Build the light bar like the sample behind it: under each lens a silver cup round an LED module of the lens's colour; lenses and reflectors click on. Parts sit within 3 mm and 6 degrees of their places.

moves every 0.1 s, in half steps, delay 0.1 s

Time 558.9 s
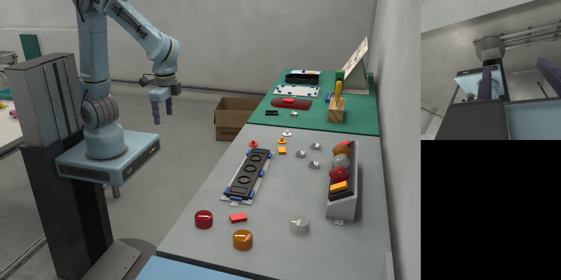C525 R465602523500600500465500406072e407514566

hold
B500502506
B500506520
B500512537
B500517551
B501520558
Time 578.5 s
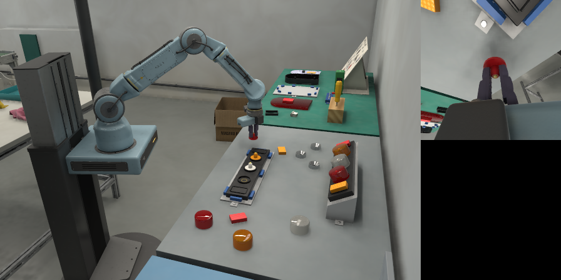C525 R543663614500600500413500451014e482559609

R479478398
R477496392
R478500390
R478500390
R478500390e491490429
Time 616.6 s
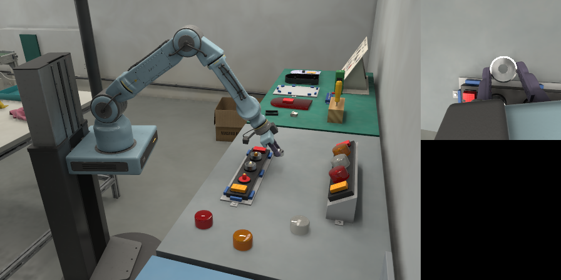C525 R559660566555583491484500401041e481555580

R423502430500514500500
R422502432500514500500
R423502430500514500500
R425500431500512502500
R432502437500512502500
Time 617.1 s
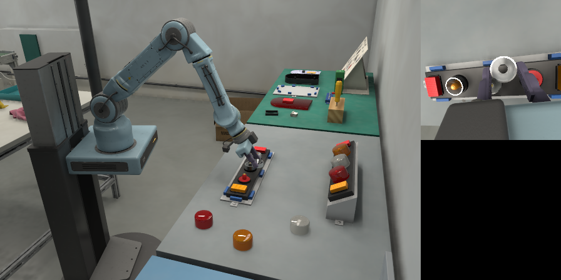C525 R538660547554583484471501404041e474548571

R447502452500510500500
R464500469e491492489
R485500487500502500500e498496500
Re500500502
hold
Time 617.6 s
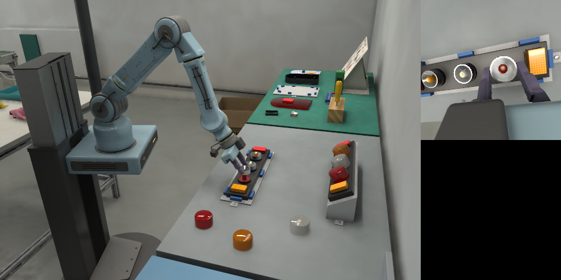C525 R527660538553583481465501406041e469545565

hold
R500518500
R500534498
R500534498
R500524500
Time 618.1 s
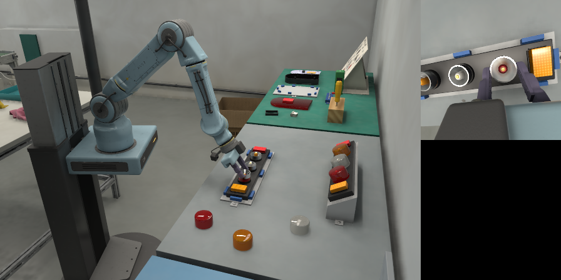C525 R527665538552583481465501406041e472548565

R500512502
R500504500500500500509
R500502502
R502500504
hold
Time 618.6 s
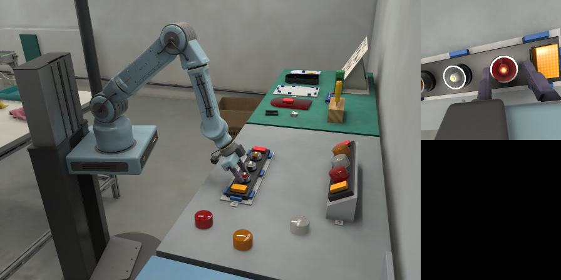C525 R528668538553583481465501406050e474550565

hold
hold
R498474498
R495450492500500502500
R476454466503500510500
R458476439507500521500
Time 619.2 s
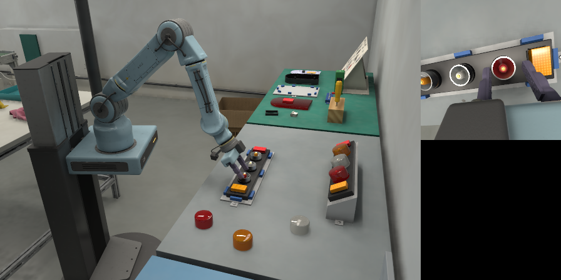C525 R527662538552583481465500406050e470546565

R447496420508500525500
R444506418510500525516
R442512418510500527500
R440514416510500527500
R442514418510500527500
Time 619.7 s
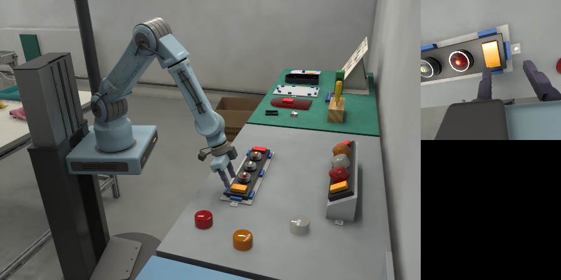C525 R513660518532594488465500406056e454545541

R442512416510500527500
R440512416510500527500
R441512420510500527500
R452510435508500523500
R465506453505500516500
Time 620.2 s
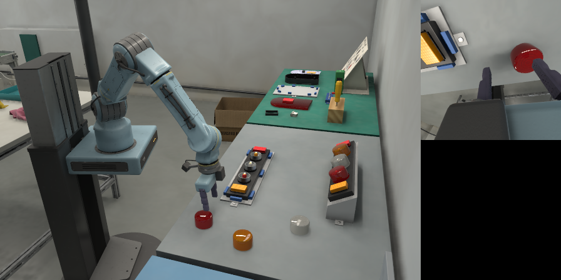C525 R497664495508600498465500406066e444553522

R482504475
hold
R500500500500500502500
hold
hold
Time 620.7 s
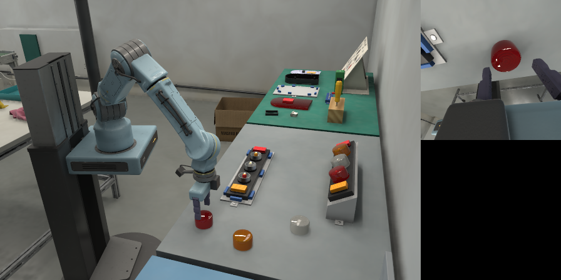C525 R492665489500600500465500406066e443556519

R500518502
R500536504
R500540502
R500534500
R500520500
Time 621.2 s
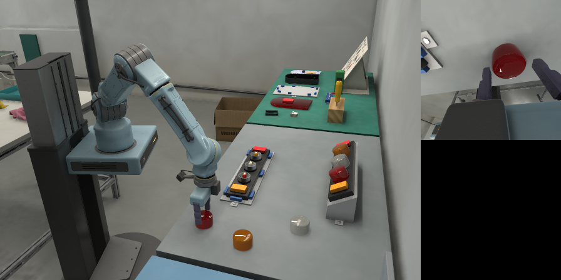C525 R492670489500600500465500406066e445560518

R500510500500500500480
hold
R500500498
hold
hold
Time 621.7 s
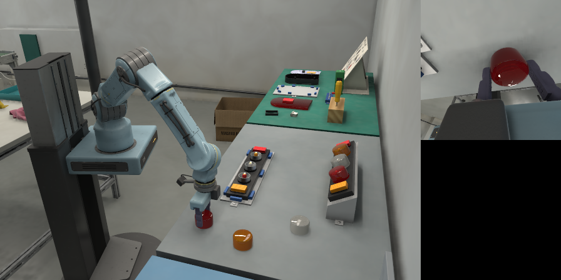C525 R492673489500600500465500406055e446562517

hold
hold
hold
R504476506
R511450517
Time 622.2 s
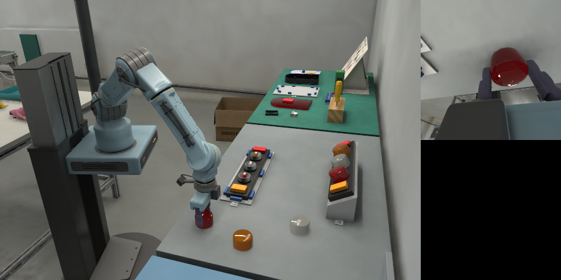C525 R492673489500600500465500406055e446562517

R527444542
R544454563
R555470576
R556484582
R558494584
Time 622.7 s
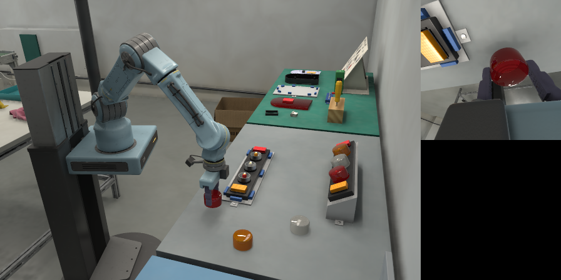C525 R501661501500600500465500406055e450553527

R558496584
R558496584
R558496584
R558496582
R555496578e536506537
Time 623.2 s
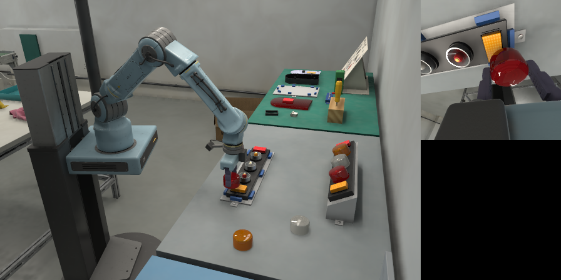C525 R517660525499600500465500406055e461552540

R544496565
R531498546
R516500525
R506500506
hold
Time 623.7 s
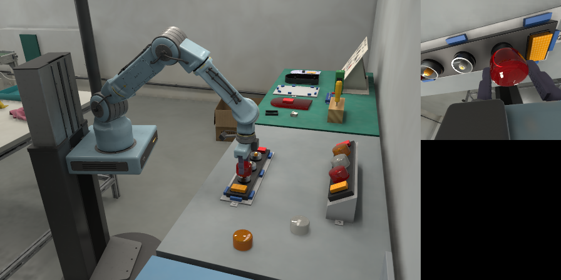C525 R527659540499600500465500406055e469553548

hold
R500520502
R500538502498500502500
R502538500
R500528500
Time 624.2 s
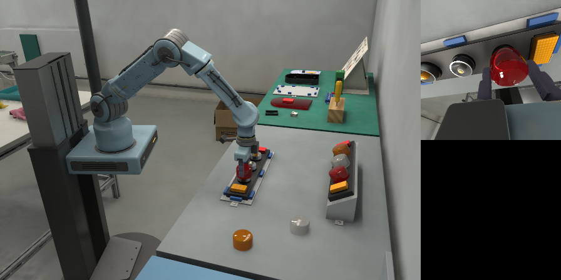C525 R527664540499600499465499406055e471555547

R500524500
R500522500
R500524500
R500532500
R500534500
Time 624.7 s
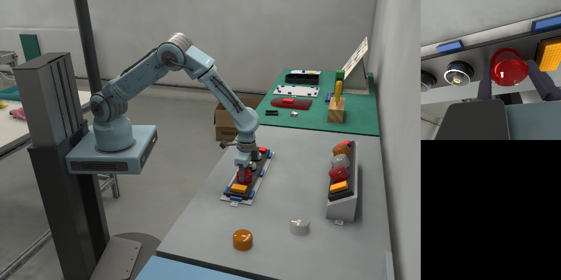C525 R527668540499600498465498406054e473558548

R500532500
R500520500
R500508500
R500500500
R500496500502500500500
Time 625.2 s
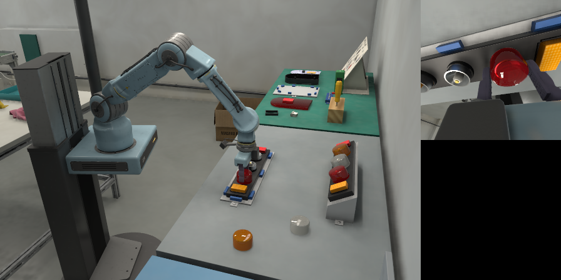C525 R527668540499600498465498406055e473558548

R500494500
hold
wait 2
R500498500
R500502500
hold
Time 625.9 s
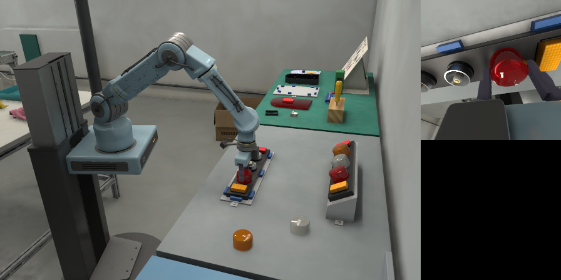C525 R527668540499600498465497406054e473558548

R500500502502500500510
hold
R502500504
hold
hold
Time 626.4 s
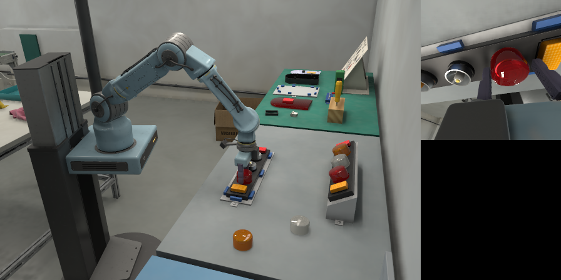C525 R528668540499600499465498406065e473558548

hold
hold
hold
R500474500
R502452494
R518456465496500494500
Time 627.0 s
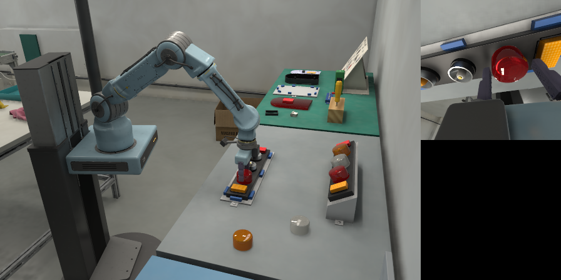C525 R528664540499600499465499406065e472557548

R539480433495500488500
R548496415495500484500
R550504411495500482500
R550508411495500482500
R552510409493500483500
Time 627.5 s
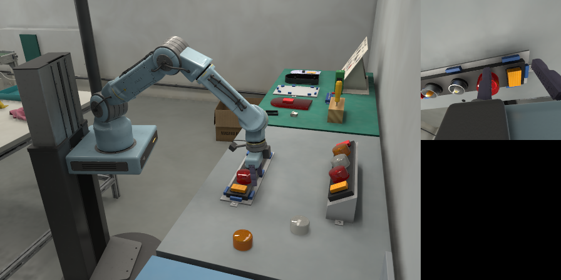C525 R539660521512599495465499406065e470559542

R552508409493500481500e503554454
R552508411493500481500
R550508409493500481500
R552508411493500481500
R552508409495500482500
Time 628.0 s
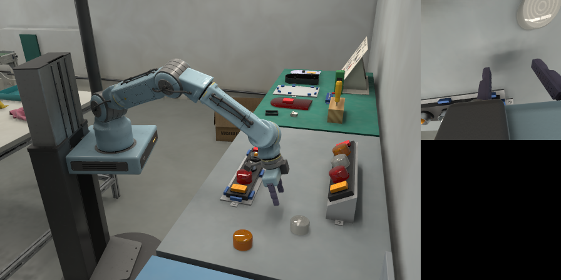C525 R553662496528596489465499406065e472575530

R550506413495500484500
R539506431495500486500
R527504452495500490500
R516502475496500494500
hold
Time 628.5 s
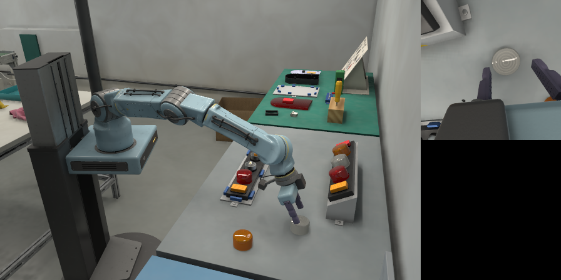C525 R563664478539591485465500406065e475595524

R502500500
hold
hold
R502518504
R504534506
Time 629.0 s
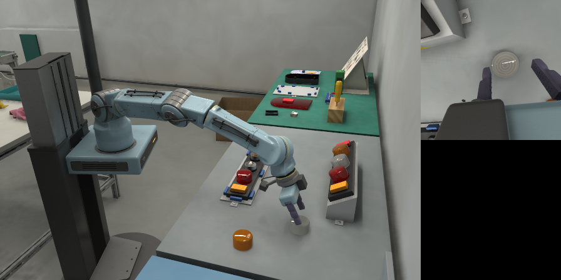C525 R564664477540591485465500406065e475597524

R504540504
R500534500
R500524500
R500510500500500500481
hold
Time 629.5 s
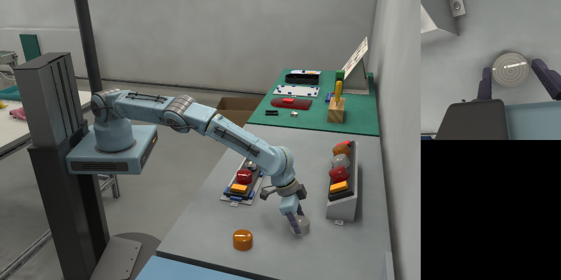C525 R564673478540591485465500406065e477602524

R498500498
hold
hold
hold
hold
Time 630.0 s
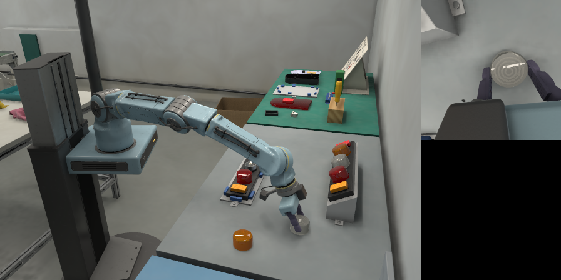C525 R564673478540591485465500406055e476603524

hold
R500470502
R497440510
R488422531
R480428555
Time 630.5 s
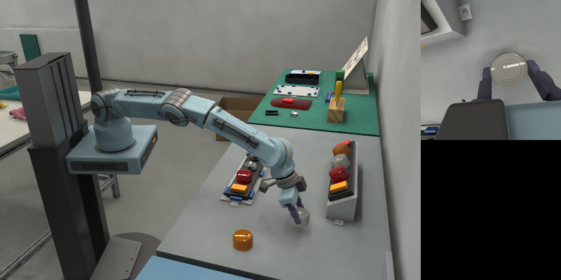C525 R564664480540591485465500406055e476597525

R475446574
R470472588e476406526
R467492596e480420533
R465498602e489426545
R463498606e496430558
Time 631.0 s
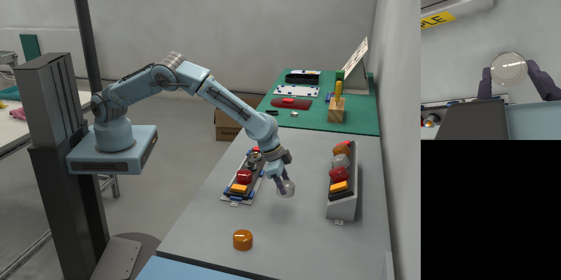C525 R556655502540590485465500406055e469569531

R463500606e499436566
R463502604e503444570
R465502604e505448577
R465500604e504454580
R463500604e504458586
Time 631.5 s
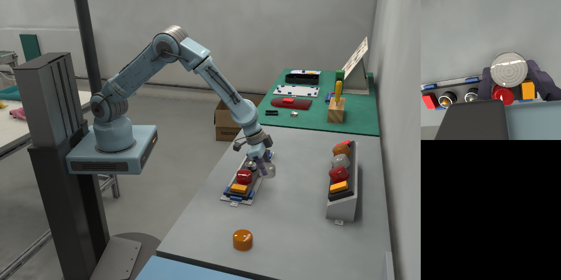C525 R545654531540591485465500406055e469552550

R463502604502498500500e506464593
R465506604e505472597
R470514584e508486583
R478520559e512498563
R488518533e509504537
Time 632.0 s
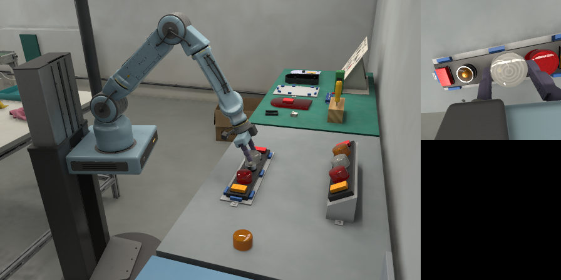C525 R536656557540591486465500406055e471543575

Re505502512
hold
hold
hold
hold
R500520500
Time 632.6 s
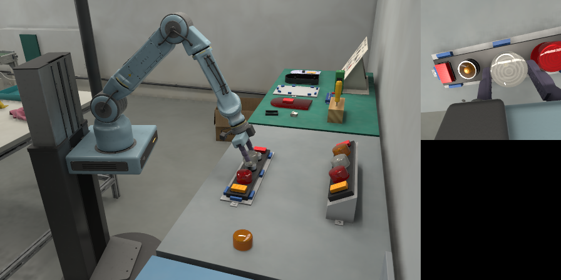C525 R535658559540591486465500406055e472544579

R500540500
R502540500
R500528500
R500522500
R502522498
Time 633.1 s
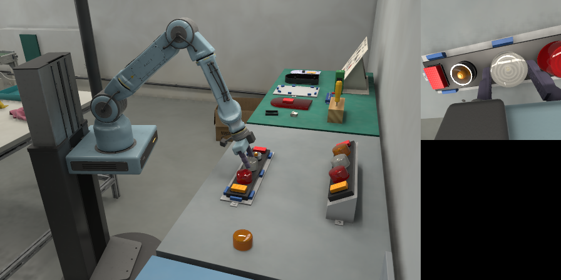C525 R535666559540591486466500406055e477549580

R504524498
R504532498
R504534498
R504530498
R502516500
